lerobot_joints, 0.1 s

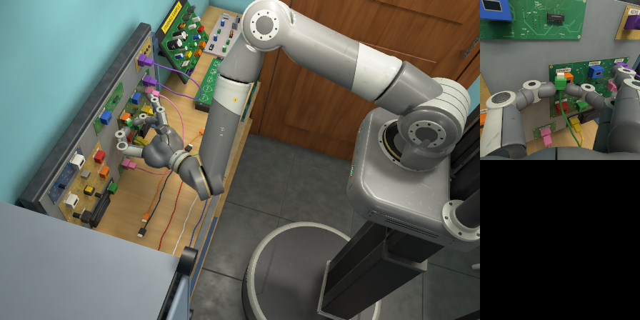R joints 11 77 35 106 58 -121 100, 744 70 1077, 94 -34 -6, -34 -94 0, 13, tips 0 -19 157, 30 95 176, 0 17 161, -30 105 172. Torso joints 983. Base. Camera 342 651 1946, 8 -56 -83, -95 -31 11
{"j1.pos": 11.1, "j2.pos": 77.4, "j3.pos": 34.6, "j4.pos": 106.3, "j5.pos": 57.7, "j6.pos": -120.7, "j7.pos": 99.6, "grip.pos": 9, "thumb_x.pos": 0.0, "thumb_y.pos": -18.9, "thumb_z.pos": 157.2, "index_x.pos": 30.3, "index_y.pos": 94.9, "index_z.pos": 176.4, "middle_x.pos": 0.0, "middle_y.pos": 17.4, "middle_z.pos": 160.5, "ring_x.pos": -30.3, "ring_y.pos": 105.3, "ring_z.pos": 172.0, "t1.pos": 982.9, "forward.pos": 0.0, "left.pos": 0.0, "turn_left.pos": 0.0}

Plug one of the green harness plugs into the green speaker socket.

{"j1.pos": 11.0, "j2.pos": 77.1, "j3.pos": 34.2, "j4.pos": 104.9, "j5.pos": 56.5, "j6.pos": -118.0, "j7.pos": 98.1, "grip.pos": 0, "thumb_x.pos": 0.0, "thumb_y.pos": -16.8, "thumb_z.pos": 156.2, "index_x.pos": 30.3, "index_y.pos": 95.9, "index_z.pos": 175.4, "middle_x.pos": 0.0, "middle_y.pos": 12.4, "middle_z.pos": 157.5, "ring_x.pos": -30.3, "ring_y.pos": 107.8, "ring_z.pos": 170.3, "t1.pos": 982.9, "forward.pos": 0.1, "left.pos": 0.0, "turn_left.pos": 0.0}
